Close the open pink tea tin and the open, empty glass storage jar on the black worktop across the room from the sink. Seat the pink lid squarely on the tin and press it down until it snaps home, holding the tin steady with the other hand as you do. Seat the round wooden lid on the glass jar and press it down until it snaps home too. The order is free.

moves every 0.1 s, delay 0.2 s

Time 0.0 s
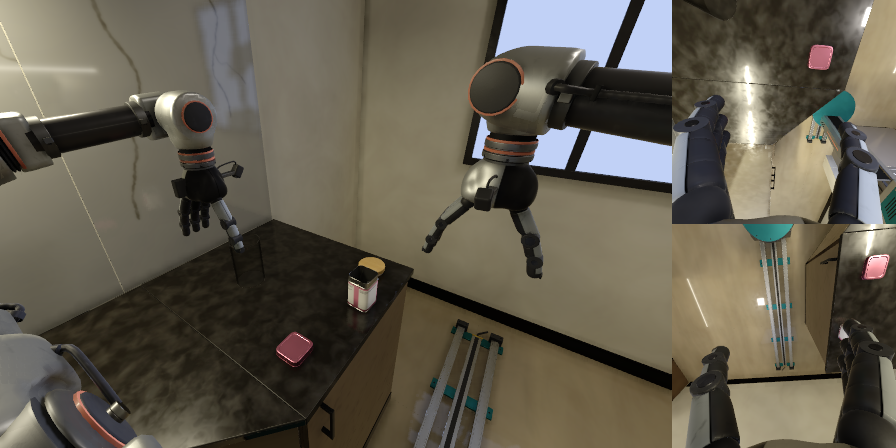C527 R556559340500600500418500557126t500425645i523574647m500574647r477574647e595515264 L436571374500600500582500443126t500576645i523426647m500426647r477426647e377525316 E535527

hold
B501500502
B504500507
B508500514
B512500522
B516500529
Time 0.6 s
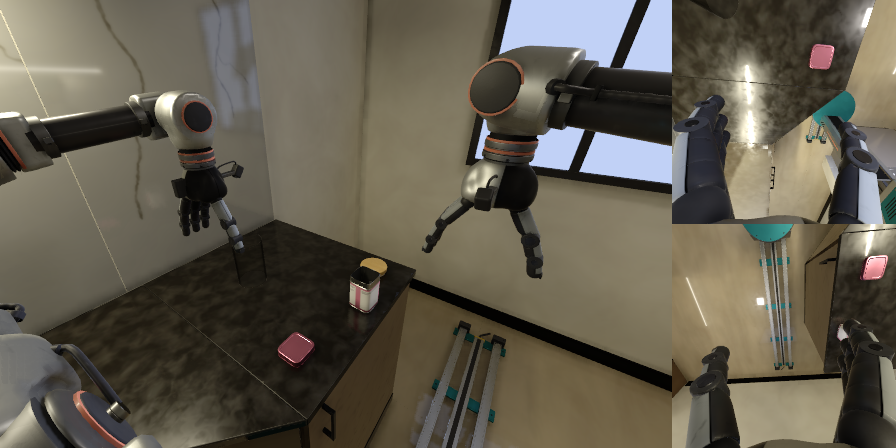C527 R556559340500600500418500557126t500425645i523574647m500574647r477574647e595515265 L436570374500600500582500443126t500576645i523426647m500426647r477426647e377525317 E535527

B520499535
B523498542
B527498548
B532496554
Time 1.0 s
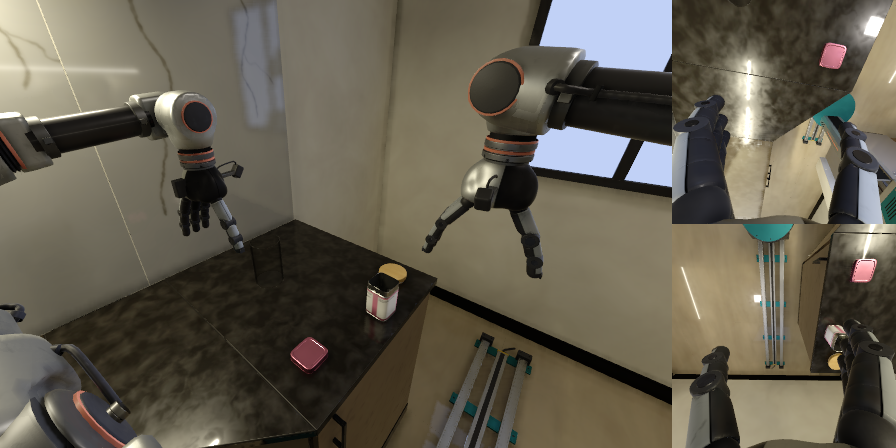C527 R556559340500600500418500557126t500425645i523574647m500574647r477574647e595515265 L436571374500600500582500443126t500576645i523426647m500426647r477426647e377525316 E535527

B536493559
B540492564
B543489568
B545485572
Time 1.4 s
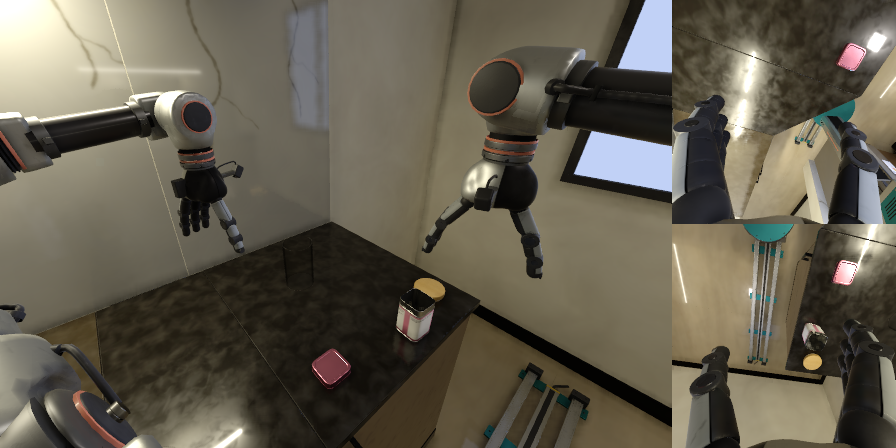C527 R556559340500600500418500557126t500425645i523574647m500574647r477574647e595515265 L436570374500600500582500443126t500576645i523426647m500426647r477426647e377525317 E535527

B547482575
B549479578
B550475580
B549470582
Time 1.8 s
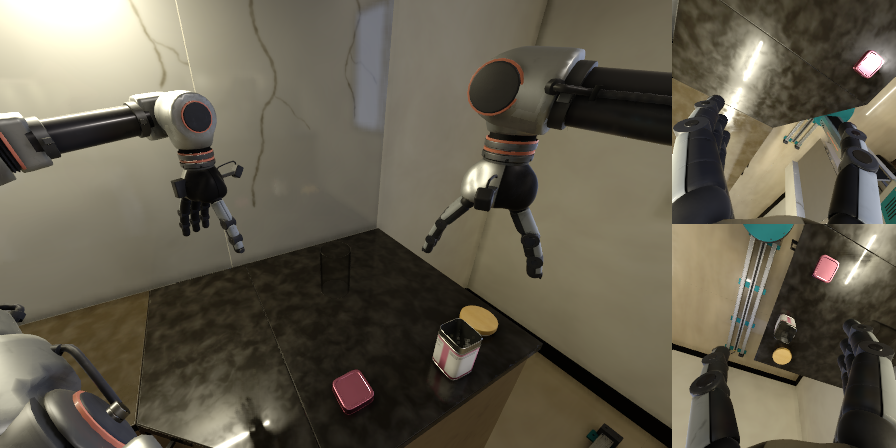C527 R556559340500600500418500557126t500425645i523574647m500574647r477574647e595515265 L436570374500600500582500443126t500576645i523426647m500426647r477426647e377525317 E535527

B548467582
B546464582
B543461582
B541460582
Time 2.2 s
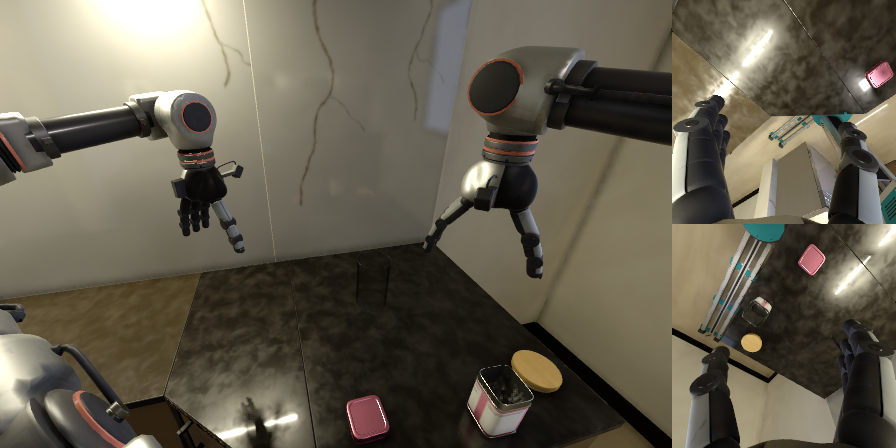C528 R556560340500600500418500557126t500425645i523574647m500574647r477574647e595515264 L436571374500600500582500443126t500576645i523426647m500426647r477426647e377525316 E535527

B537459580
B532457577
B528458574
B524460571
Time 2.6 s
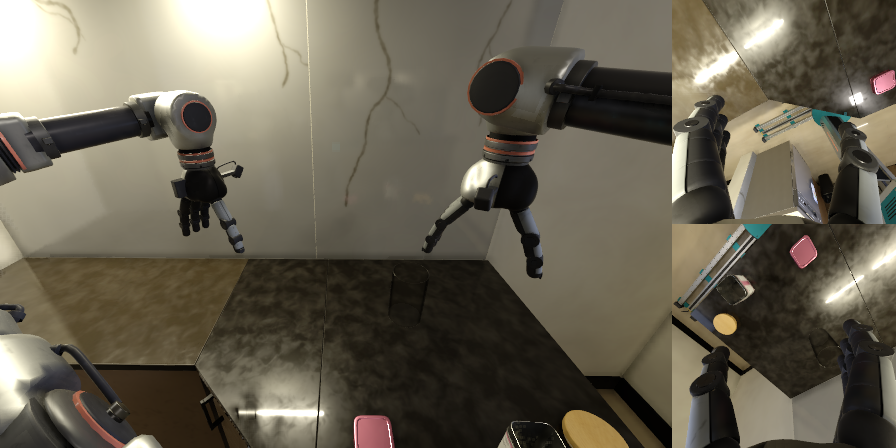C528 R556560340500600499418500557126t500425645i523574647m500574647r477574647e595515264 L436571374500600500582500443126t500576645i523426647m500426647r477426647e377525316 E535527

B519462567
B516464562
B513467557
B510470552
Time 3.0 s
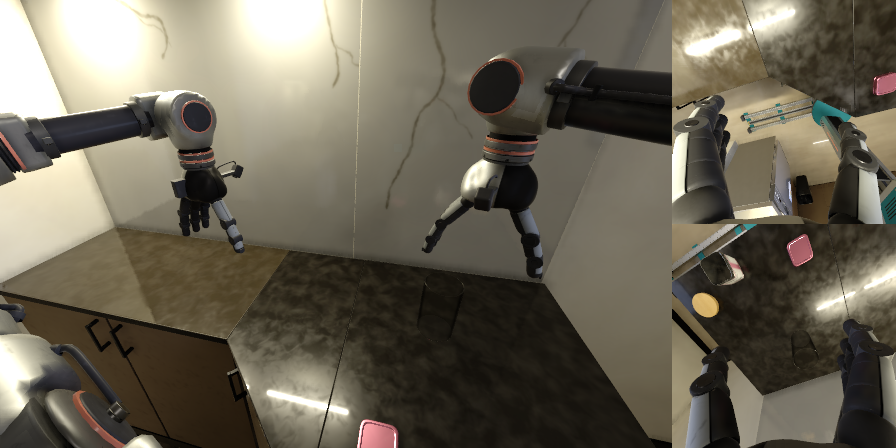C527 R556559340500600500418500557126t500425645i523574647m500574647r477574647e595515265 L436571374500600500582500443126t500576645i523426647m500426647r477426647e377525316 E535527

B508474546
B505478539
B503482533
B503486527
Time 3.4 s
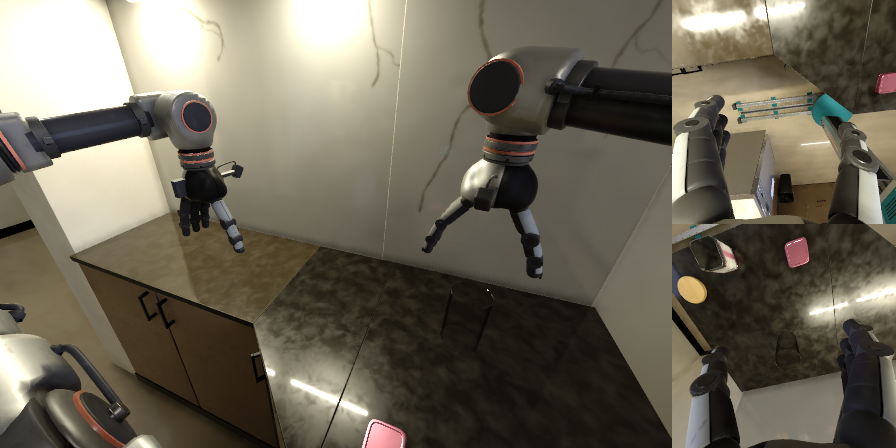C527 R556560340500600500418500557126t500425645i523574647m500574647r477574647e594515265 L436570374500600500582500443126t500576645i523426647m500426647r477426647e377525316 E535527

B502490520
B501493512
hold
hold
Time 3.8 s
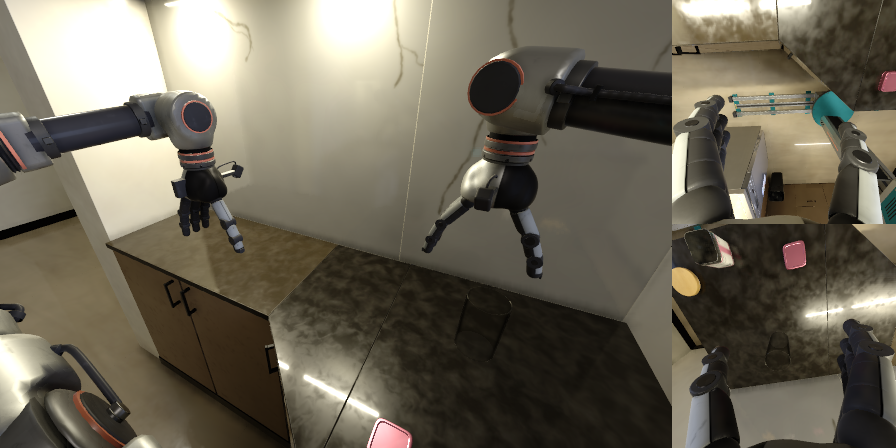C527 R556559340500600500418500557126t500425645i523574647m500574647r477574647e595515264 L436571374500600500582500443126t500576645i523426647m500426647r477426647e377525316 E535527

hold
hold
hold
hold
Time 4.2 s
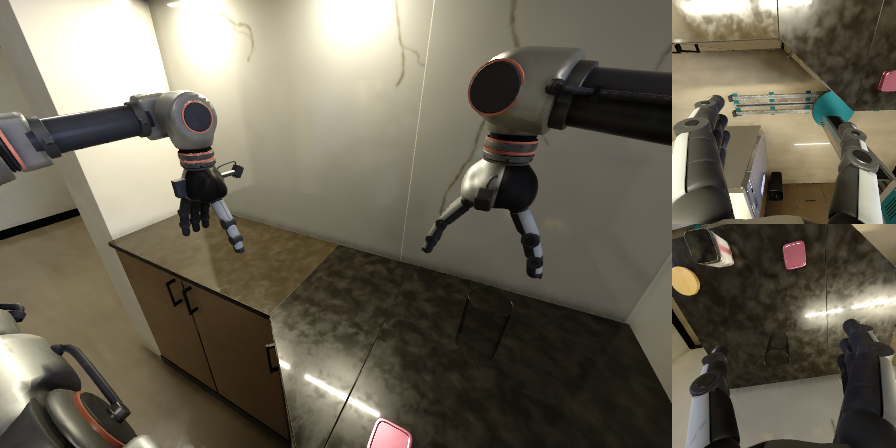C527 R556559340500600500418500557126t500425645i523574647m500574647r477574647e595515264 L436571374500600500582500443126t500576645i523426647m500426647r477426647e377525316 E535527

E499501
E485506
E458517
E424531
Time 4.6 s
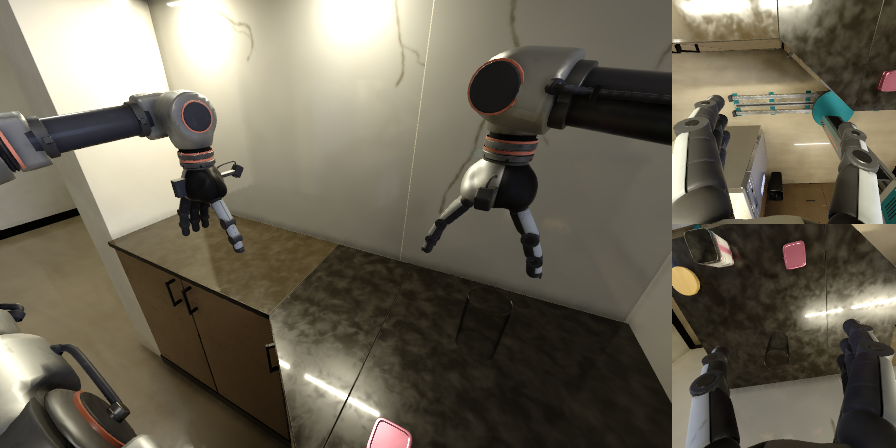C528 R555559341500600500417500556126t500425645i523574647m500574647r477574647e594514266 L434570373500600500583500444126t500576645i523426647m500426647r477426647e376524315 E534528

E394544
E373552
E366555
E373552
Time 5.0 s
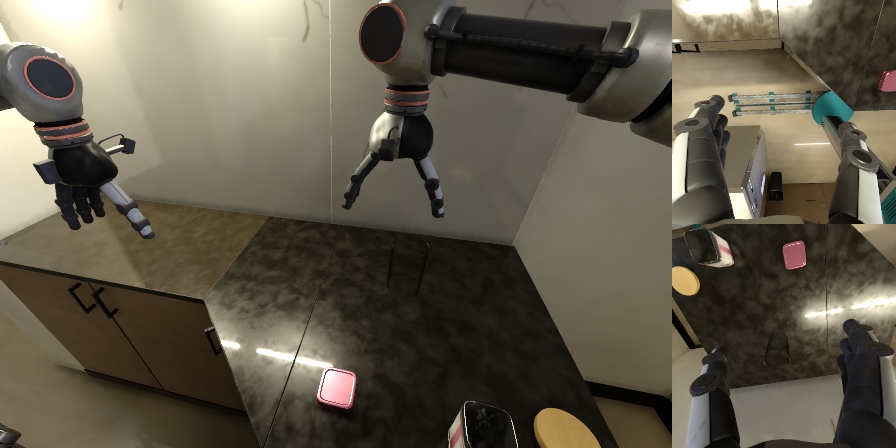C537 R506556354500600500402500519126t500425645i523574647m500574647r477574647e571511301 L382567337500600500598500481126t500576645i523426647m500426647r477426647e351521261 E511537

E395544
E428530
hold
hold
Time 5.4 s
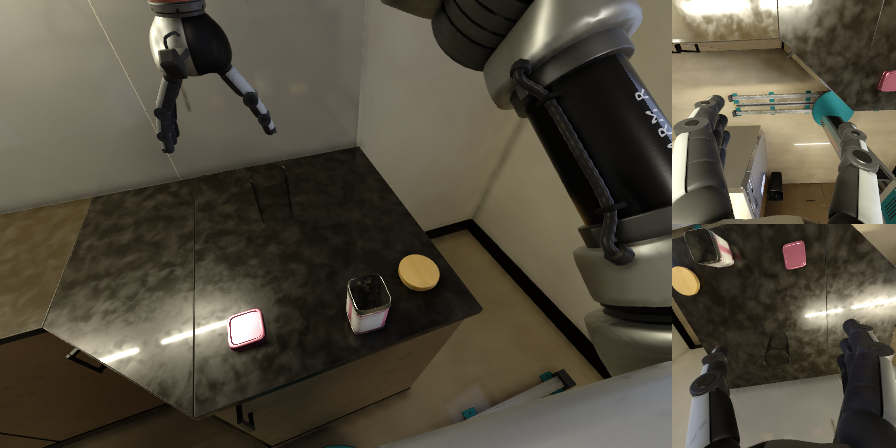C549 R445551345500600500404500471126t500425645i523574647m500574647r477574647e528506328 L344562271500600500596500529126t500576645i523426647m500426647r477426647e353516189 E483549

hold
hold
hold
hold
hold
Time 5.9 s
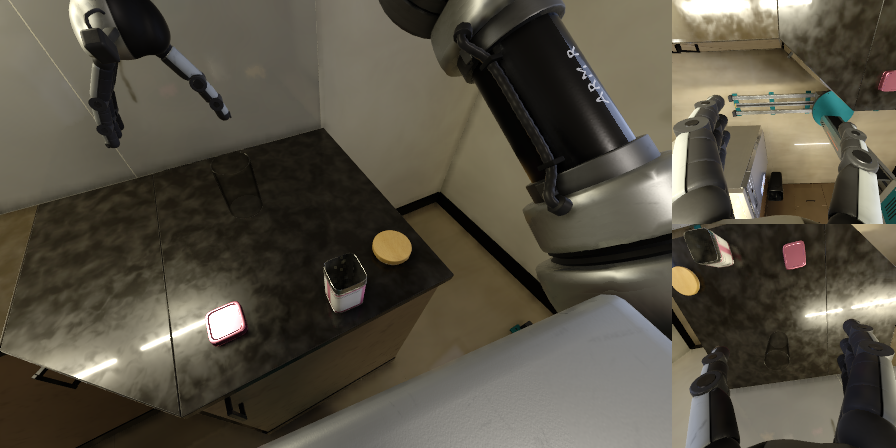C550 R439551342500600500406500465126t500425645i523574647m500574647r477574647e523506330 L342562263500600500594500535126t500576645i523426647m500426647r477426647e356516181 E480550

R509507501500502500500t500501500i500499500m500499500r500499500
R519515502500505500500t500505502i500497501m500497501r500497501
R529523505500507500500t500501500i500499500m500499500r500499500
R537528506500509500500t500504502i500498501m500498501r500498501
R541531506499510500500t500499500i500501500m500501500r500501500e543506515
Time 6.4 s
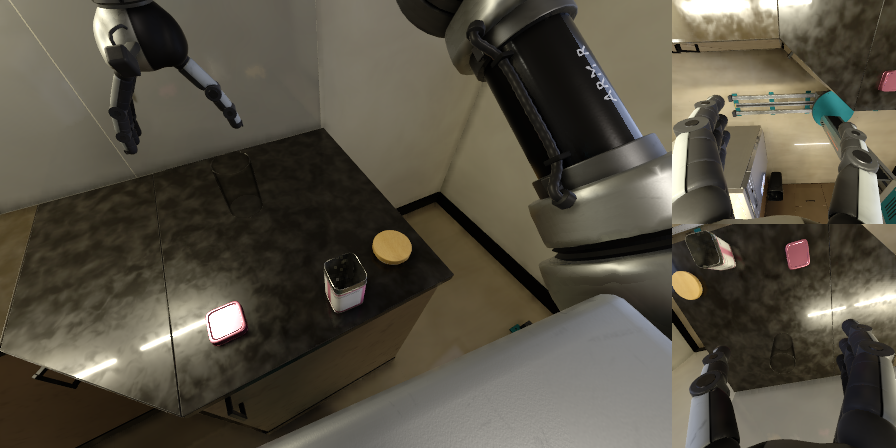C550 R446557343500600501404501471126t500427646i523572647m500572647r477572647e531507335 L342562263500600500594500535126t500576645i523426647m500426647r477426647e356516182 E480550

R542532506499510500500t500503501i500498500m500498500r500498500e543506512
R541532505500510500500t500506502i500497501m500497501r500497501e542508511
R541532505500510500500t500508502i500496501m500496501r500496501e540510509
R541532506499510500500t500497498i500502499m500502499r500502499e539511507
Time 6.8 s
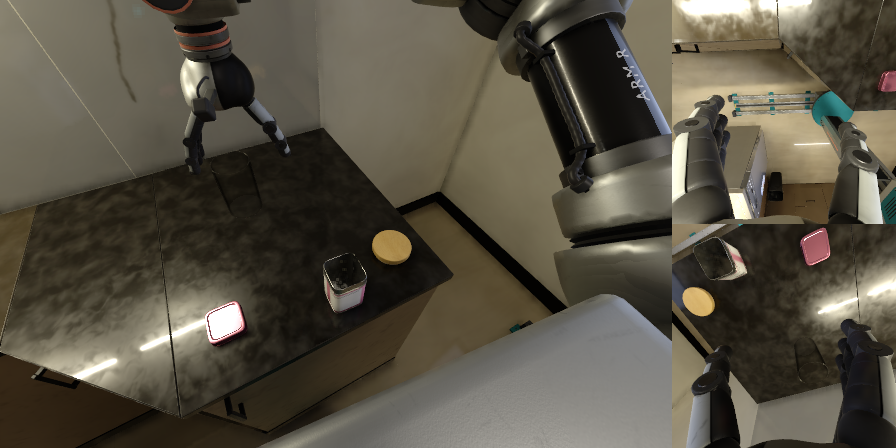C550 R464571345500600501401500486123t500430647i523570648m500570648r477570648e550510341 L342562263500600500594500535126t500576645i523426647m500426647r477426647e355516181 E480550

R541533506499510500500
R541533506500510500500
R541532506500510499500
R541532505500511499500
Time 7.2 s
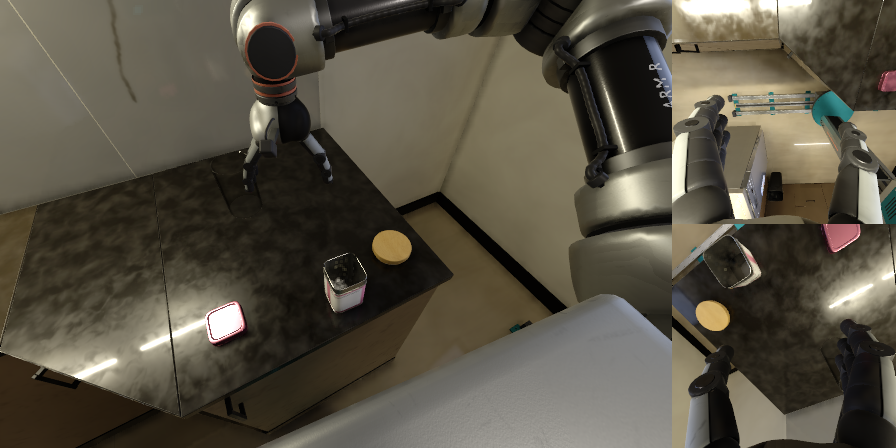C550 R482586348499600500400499502126t500428646i523572647m500572647r477572647e568516343 L342562263500600500594500535126t500576645i523426647m500426647r477426647e355516181 E480550

R541533505500511500500e537516498
R541532506500510500500e537516496
R541532506500510500500e537517494
R541533506500510500500
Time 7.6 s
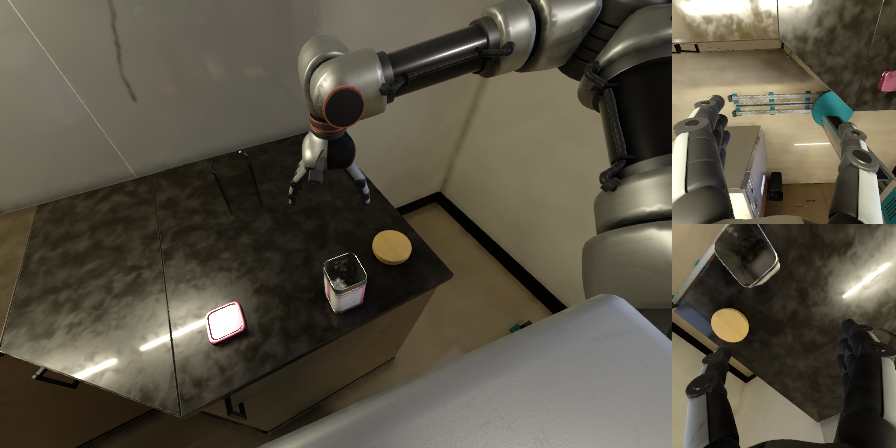C550 R501600350500600500402500518126t500427645i523572647m500572647r477572647e585524343 L342562263500600500594500535126t500576645i523426647m500426647r477426647e356516181 E480550

R541532505500510500500
R541532505500510499500
R541532505500510499500
R541532506500510500500
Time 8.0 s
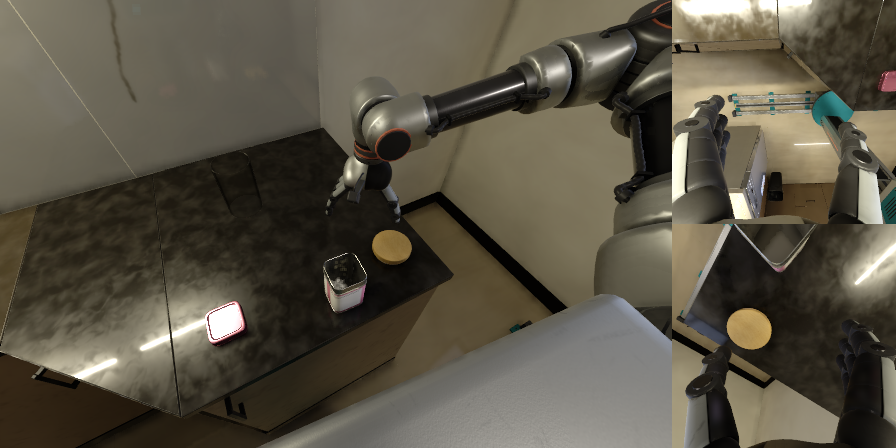C550 R519614353500600500406500533126t500427645i523572647m500572647r477572647e601533339 L342562263500600500594500535126t500576645i523426647m500426647r477426647e355516181 E480550

R539531506500509500500e531518484
R531524504501507500500e521512487
R521516502501505499500
R510508501500503499500
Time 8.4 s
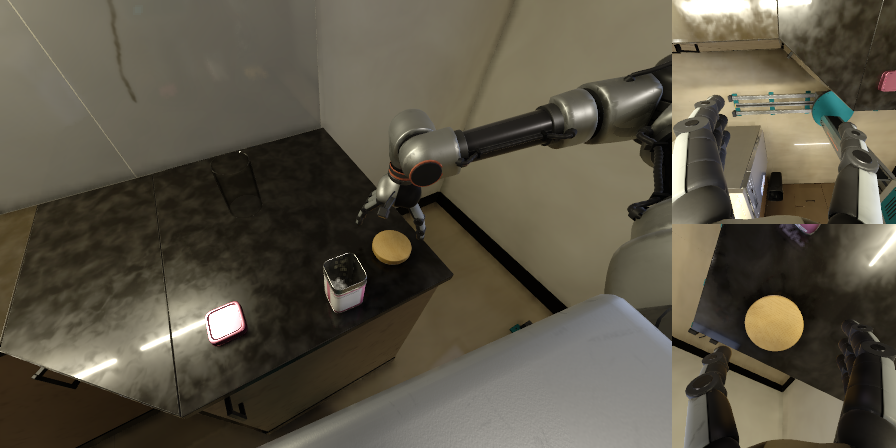C550 R535627355500600500411500546126t500427645i523572647m500572647r477572647e613541332 L342562263500600500594500535126t500576645i523426647m500426647r477426647e355516181 E480550

R502502501500501500500
R499500500
hold
hold
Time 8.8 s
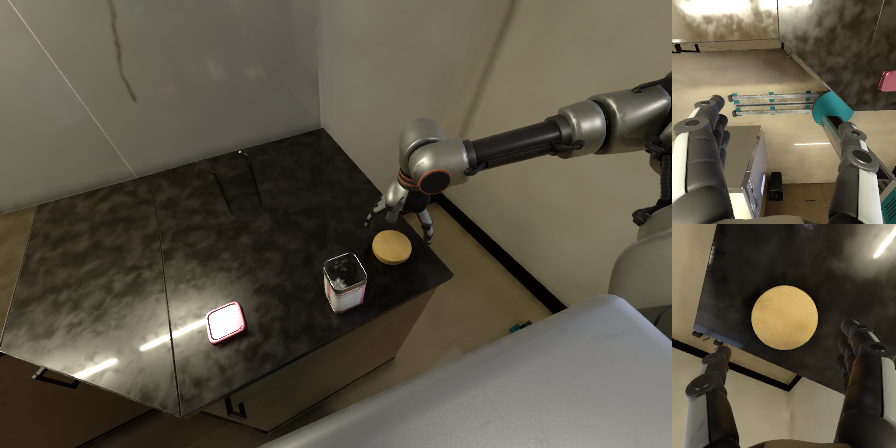C550 R538629355500600500412500548126t500427645i523572647m500572647r477572647e615542331 L342562263500600500594500535126t500576645i523426647m500426647r477426647e356516181 E480550

L500502500500499500500
L499509499500497498500
L499518498501495497500
L499527498501493496500e492525496
L502536500501491494500e489535498
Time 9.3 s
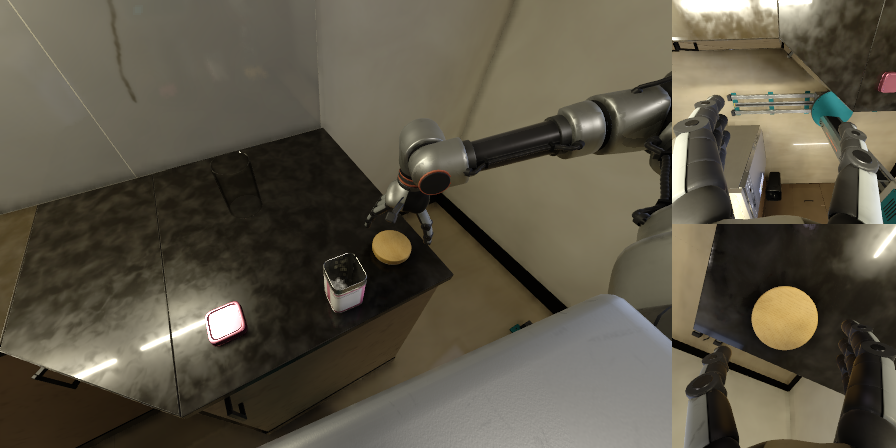C550 R538629355500600500412500548126t500427645i523572647m500572647r477572647e615542331 L342564262502600500593499538126t500576645i523426647m500426647r477426647e354519181 E480550

L507545503500490492500e488541501
L513551509500490491500e488545505
L521555516499490491500e488549510
L532558524499492491500e487553520
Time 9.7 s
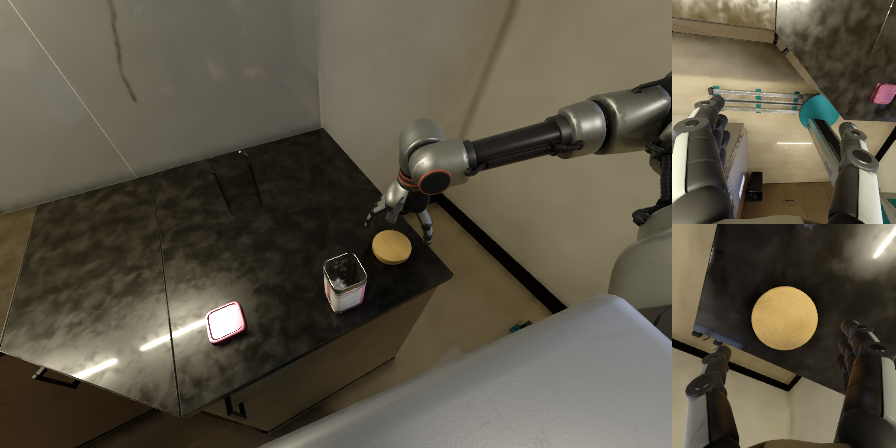C550 R538629355500600500412500548126t500427645i523572647m500572647r477572647e615542331 L344582263512599502586489550126t500576645i523426647m500426647r477426647e350536181 E480550

L543557531498493491500e489556529
L553553538497495491500e492553540
L563546543497498493500e495546549
L571539544497501496500e499540557
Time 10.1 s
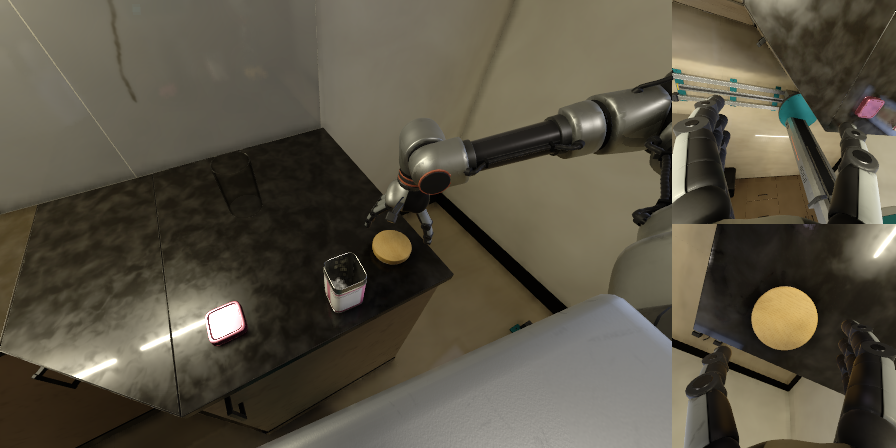C550 R538629355500600500412500548126t500427645i523572647m500572647r477572647e615542331 L360607275525597502577479561126t500576645i523426647m500426647r477426647e345560194 E480550

L576532542498503499500e504533564
L578524539499504502500e508523568
L577517533499505504500e512513570
L572512525500506506500e516503568
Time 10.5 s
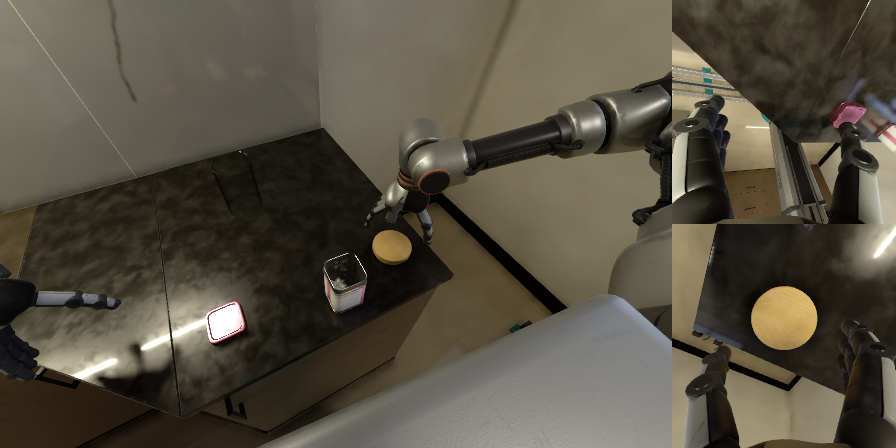C550 R538629355500600500412500548126t500427645i523572647m500572647r477572647e615542331 L392623293529596497577478560126t500576645i523426647m500426647r477426647e347575222 E480550

L565509519501506508500e518495564
L556507513502506509500e519488558
L547505508503506509500e521486551
L537504504504505509500e521485543
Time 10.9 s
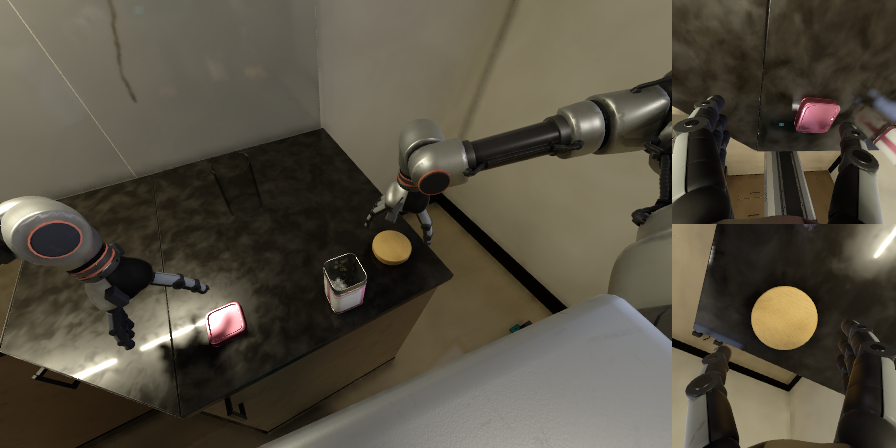C550 R538629355500600500412500548126t500427645i523572647m500572647r477572647e615542331 L422629304518598494584487553126t500576645i523426647m500426647r477426647e355574251 E480550

L528504502504504508500e520483536
L520503501503504507500e516484528
L514502500502503505500e513488520
R500500500 L508502500501501503500e508492512
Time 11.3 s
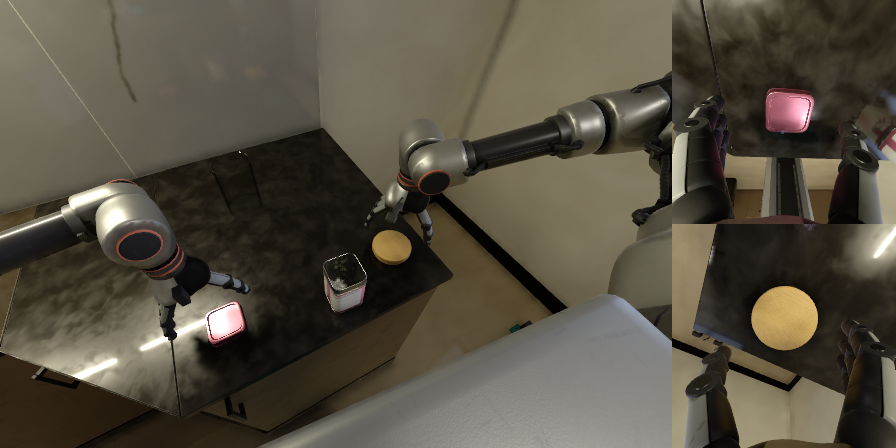C550 R538629355500600500412500548126t500427645i523572647m500572647r477572647e615542331 L437631306505600498589497546126t500576645i523426647m500426647r477426647e363567268 E480550

L503501500501501502500
hold
L500500500500500500500
hold
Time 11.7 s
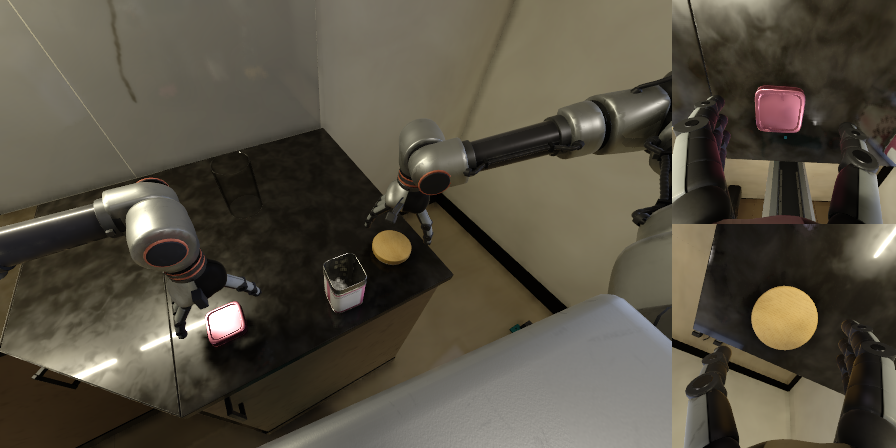C550 R538629355500600500412500548126t500427645i523572647m500572647r477572647e615542331 L440631306500600500590500544126t500576645i523426647m500426647r477426647e365564271 E480550

hold
R498508496t500505500i500495500m500495500r500495500 L499508496t500495500i500505500m500505500r500505500
R495516492 L498516493500499500500
R495522491t500504500i500496500m500496500r500496500 L498522494t500495500i500505500m500505500r500505500
R496525494t500503500i500496500m500496500r500496500 L498524496500499500500t500496500i500504500m500504500r500504500
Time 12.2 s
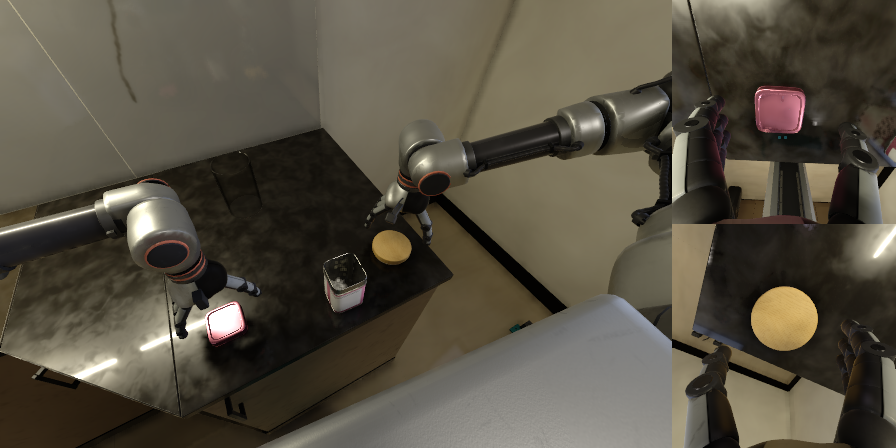C550 R537633354500600500412500548119t500431645i523568647m500568647r477568647e614544332 L440635304500600500590500544124t500572645i523430647m500430647r477430647e365566270 E480550

R499523497i500496500m500496500r500496500e499519502 L499522498i500504500m500504500r500504500
R500519499t500503500i500496500m500496500r500496500 L500517499t500497500i500504500m500504500r500504500
R501511500i500496500m500496500r500496500 L501510500t500497500i500504500m500504500r500504500
R500503500t500503500i500496500m500496500r500496500 Lt500497500i500504500m500504500r500504500
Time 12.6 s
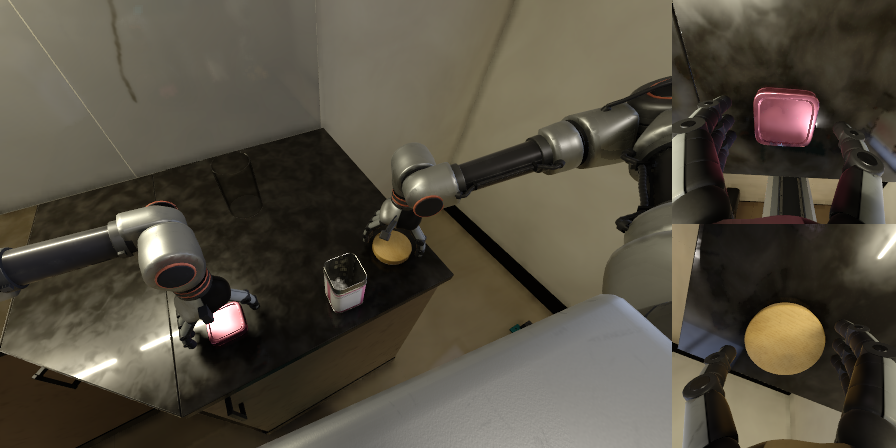C550 R536643352500600500412500548111t500434645i523563647m500563647r477563647e613550333 L439644303500600500589500545114t500568645i523436647m500436647r477436647e365571269 E480550

Rt500503500i500496500m500496500r500496500 Lt500497500i500504500m500504500r500504500
Rt500503500i500496500m500496500r500496500 Lt500497500i500504500m500504500r500504500
Rt500503500i500496500m500496500r500496500 Lt500497500i500504500m500504500r500504500
Rt500503500i500496500m500496500r500496500 Lt500496500i500504500m500504500r500504500
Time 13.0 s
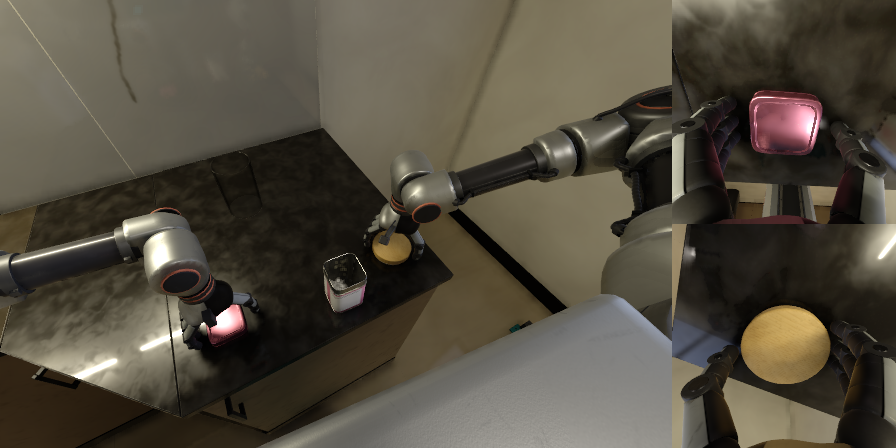C550 R536643352500600500412500548104t500437646i523559647m500559647r477559647e613551334 L439645303500600500589500545107t500565645i523440647m500440647r477440647e365572269 E480550

Rt500504500i500496500m500496500r500496500 Li500504500m500504500r500504500
Rt500504499i500496500m500496500r500496500 Lt500496500i500504500m500504500r500504500
Rt500504499i500496500m500495500r500496500 Lt500496500i500504500m500504500r500504500
Rt500499500i500496500m500501500r500496500 Li500504500m500504500r500504500
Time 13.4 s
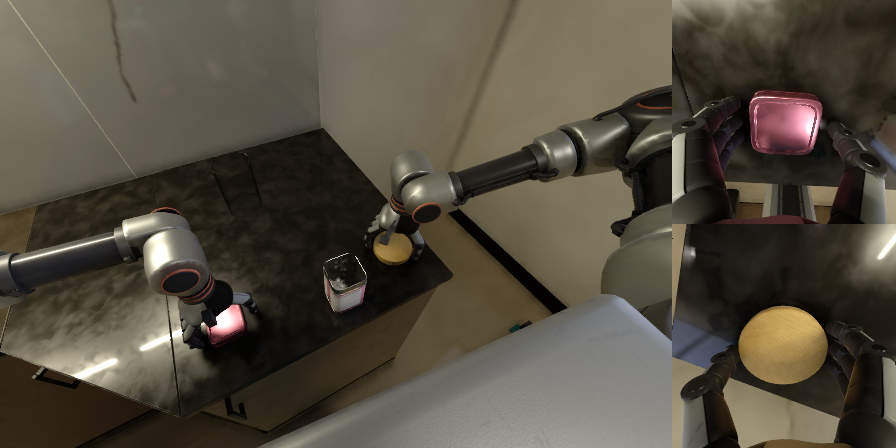C550 R536643352500600500412500548096t500441646i523554647m500555647r477554647e613551334 L439645303500600500589500545098t500561646i523445647m500445647r477445647e365572269 E480550

Rt500498500i500496500m500501500r500496500 Lt500496499i500504500m500504500r500504500
Ri500495500r500495500 Lt500496499i500504500m500504500r500504500
Ri500495500 Lt500496500i500504500m500505500r500505500
Ri500495500r500501500 Lt500496500i500505500m500505500r500505500
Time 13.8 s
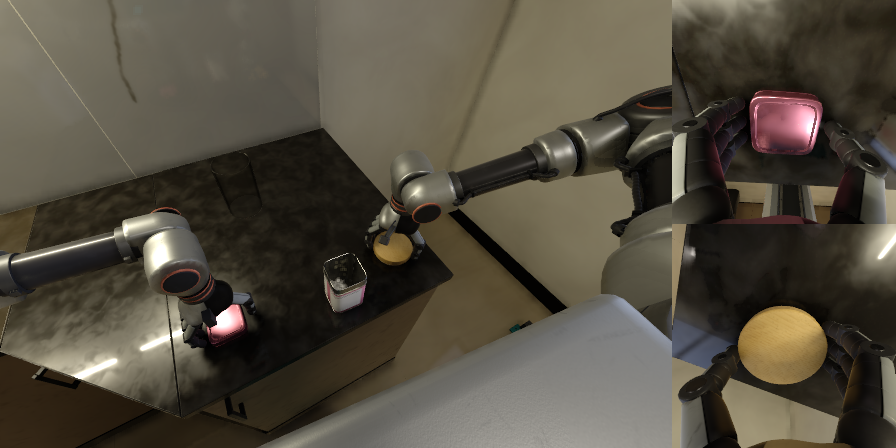C550 R536643352500600500412500548098t500440645i523550647m500555647r477550647e613551334 L439645303500600500589500545090t500556645i523449647m500449647r477449647e365572269 E480550

Rt500510500i500499500m500498500r500499500 Lt500496500i500505500m500505500r500505500
Rt500520501i500495500m500492501r500493500 Lt500495500i500505500m500505500r500505500
Rt500529500i500489500m500487501r500488500 Lt500496500i500505500m500505500r500505500
Rt500528499i500485499m500487500r500485499 Lt500501500i500505500m500500499r500505500
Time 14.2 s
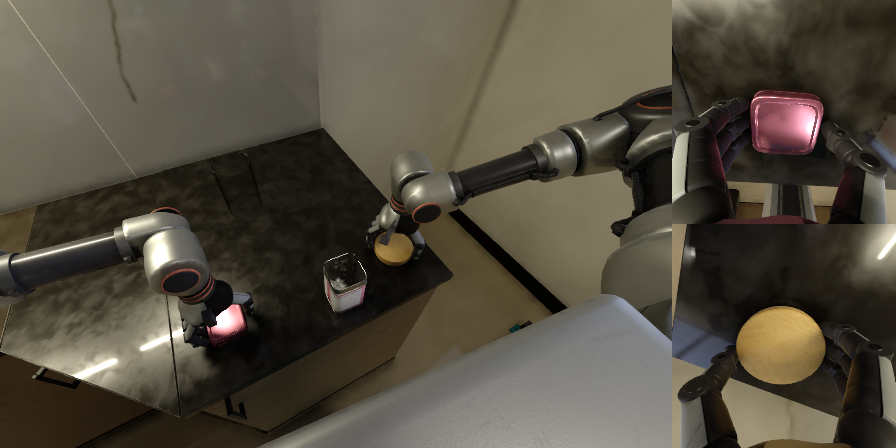C550 R536643352500600500412500548095t500441645i523548647m500554647r477549647e613551334 L439645303500600500589500545081t500552645i523454647m500454647r477454647e365572269 E480550

Rt500528498i500483499m500485500r500483499 Li500505500m500499500r500501500
Lt500493500i500501500m500502500r500502500
Lt500482499i500505499m500508500r500506499
Lt500473497i500510499m500513499r500511499
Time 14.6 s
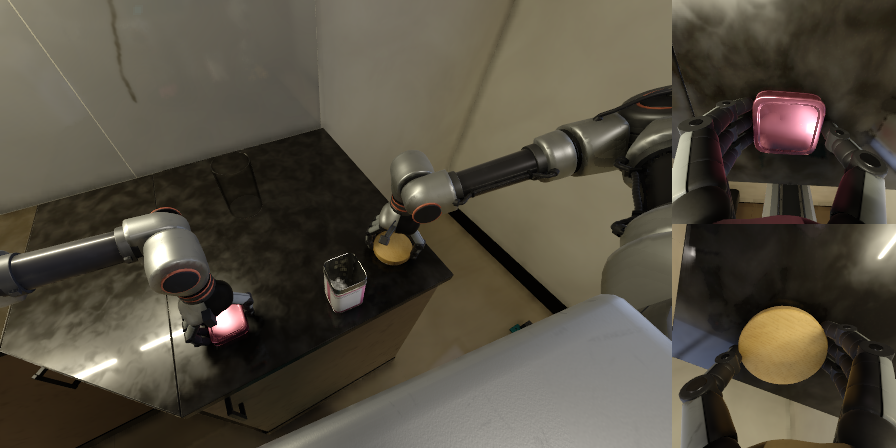C550 R536644352500600500412500548092t500444645i523548647m500554647r477549647e613551334 L439645303500600500589500545080t500553645i523457647m500455646r477457647e365572269 E480550

Lt500473497i500513499m500514499r500513499
Lt500473497i500515499m500516499r500516499
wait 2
R500490500 L500489500t500473497
R500478500 L500477500
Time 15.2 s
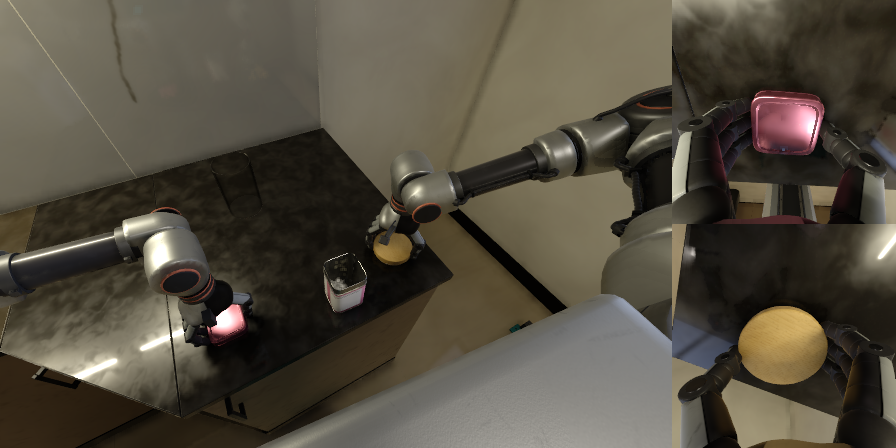C550 R536644352500600500412500548092t500444645i523548647m500554647r477549647e613551334 L439645303500600500589500545076t500549645i523457647m500456647r477457647e365572269 E480550

R500465500 L500464500
R500454500 L499454499
R500450500 L500448500
R500449499e505477493 L500448500
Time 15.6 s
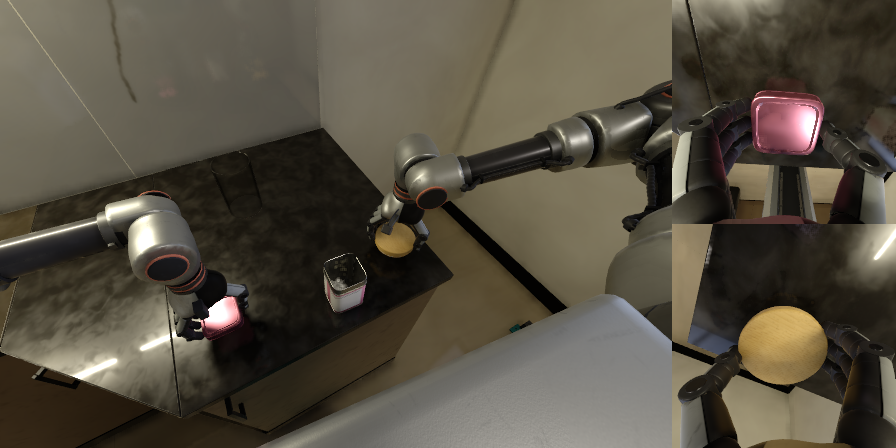C550 R536629352500600500412499548092t500444645i523548647m500553647r477549647e616545331 L439630303500600500589500545076t500549645i523457647m500456647r477457647e364565269 E480550

R500449500e502475494 L500448500
R500449500 L500448501e499470502
R500449500e500486496 L500449501e501470502
R500452500e500482495 L500452500e502473501
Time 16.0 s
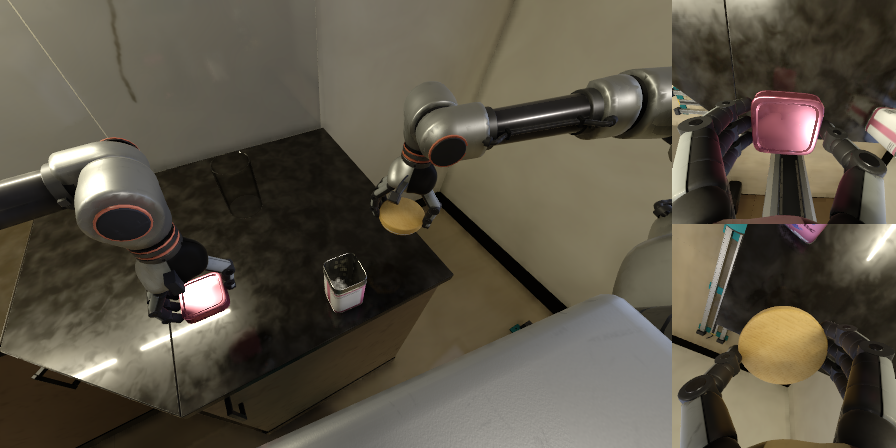C550 R536607352499600501412499548092t500444645i523548647m500553647r477549647e618536328 L439607303500600500589500545076t500549645i523457647m500456647r477457647e363553270 E480550

R500463500 L500462500
R499473500 L500473500
R499487500 L500487500
R500496501
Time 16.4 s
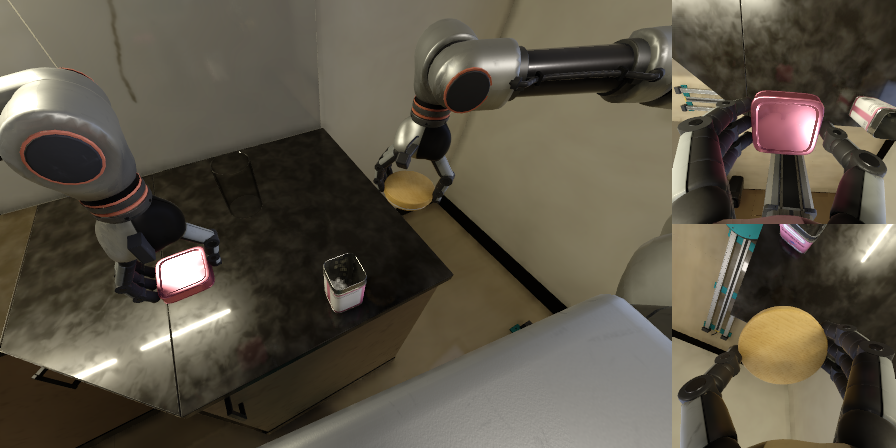C550 R536590352500600500412499548092t500444645i523548647m500553647r477549647e618530326 L439590303500600500589500545076t500549645i523457647m500456647r477457647e364543270 E480550

hold
R500500500
B500500501
L500500500 B500497510
B501490527
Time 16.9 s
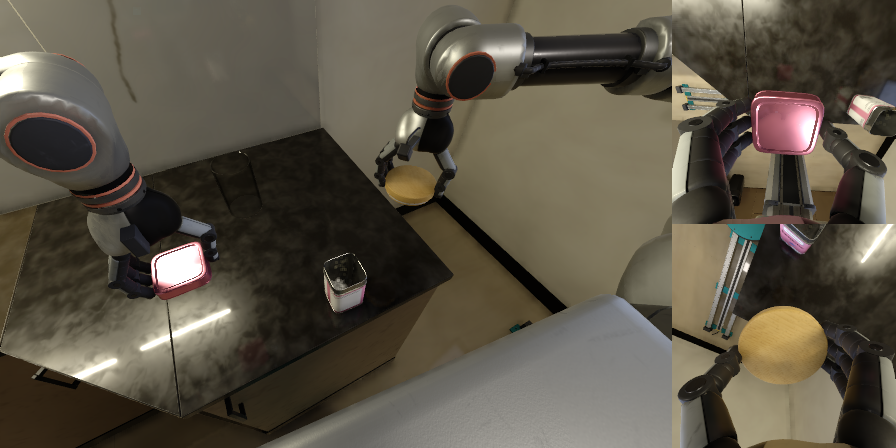C550 R536589352500600500412500548092t500444645i523548647m500553647r477549647e618529326 L439589303500600500589500545076t500549645i523457647m500456647r477457647e364542270 E480550

B502484545
B502480556
B501478559
B499480554
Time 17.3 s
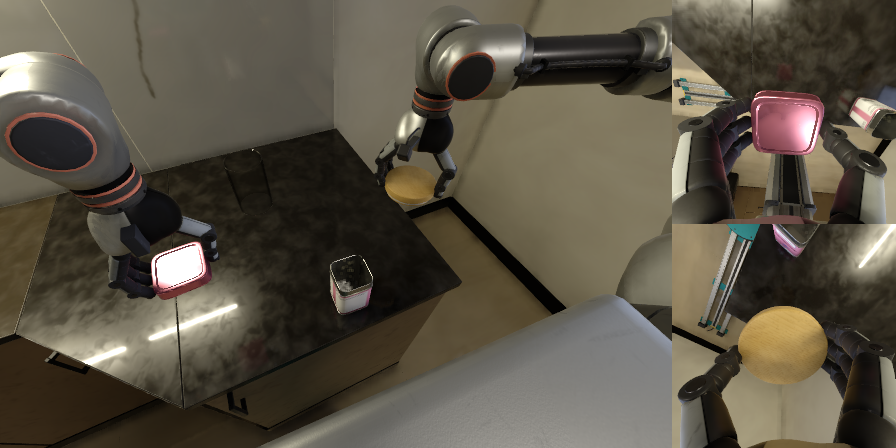C550 R536589352500600500412500548092t500444645i523548647m500553647r477549647e617529329 L439589303500600500589500545076t500549645i523457647m500456647r477457647e364542268 E480550

B499484543
B500491526
hold
hold
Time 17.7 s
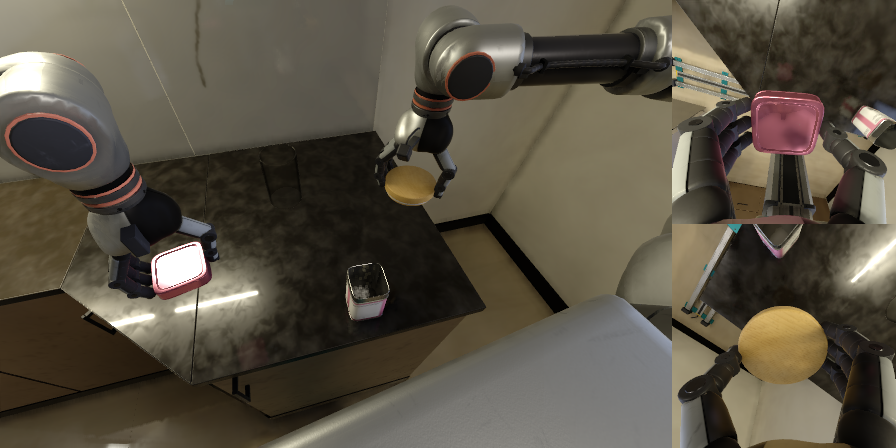C550 R536589352500600500412500548092t500444645i523548647m500553647r477549647e617529327 L439589303500600500589500545076t500549645i523457647m500456647r477457647e364542270 E480550

hold
hold
hold
hold
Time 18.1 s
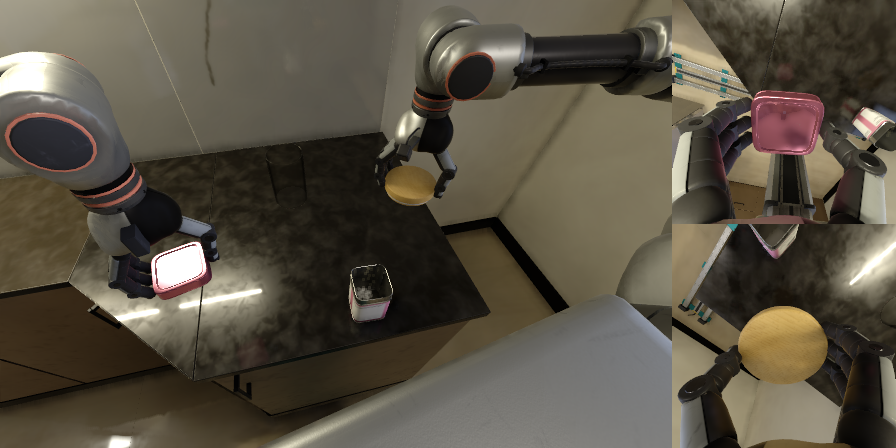C550 R536589352500600500412500548092t500444645i523548647m500553647r477549647e618529326 L439589303500600500589500545076t500549645i523457647m500456647r477457647e364542270 E480550

hold
hold
hold
R491500507500503500500
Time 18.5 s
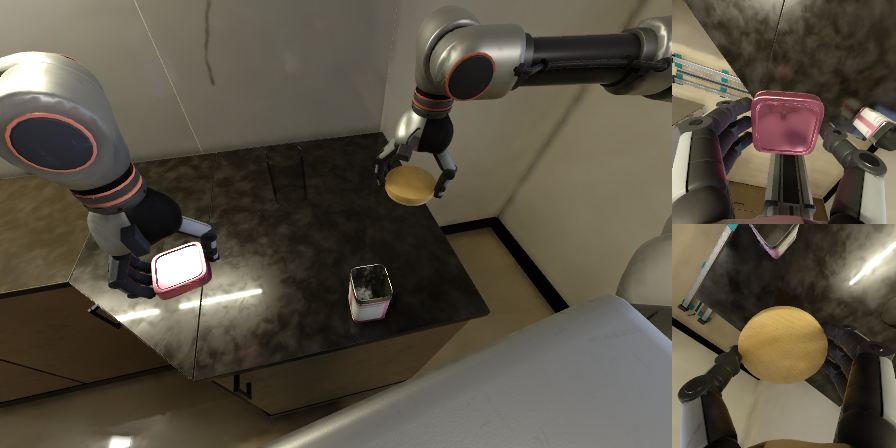C550 R536589352500600500412500548092t500444645i523548647m500553647r477549647e618529326 L439589303500600500589500545076t500549645i523457647m500456647r477457647e364542270 E480550

R480501516500507500500
R469502525500512500500
R461502531500515500500
R457502533500516500500e455490523
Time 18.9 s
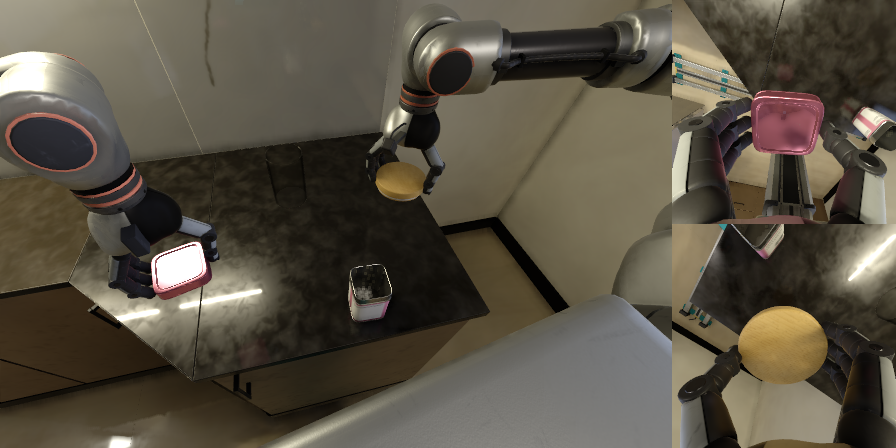C550 R528590358500600500418500557092t500444645i523548647m500553647r477549647e609527332 L439589303500600500589500545076t500549645i523457647m500456647r477457647e364542271 E480550

R457502533501516501500e452491521
R457501533501516501500e453494518
R457502534501516500500
R457502535501516500500
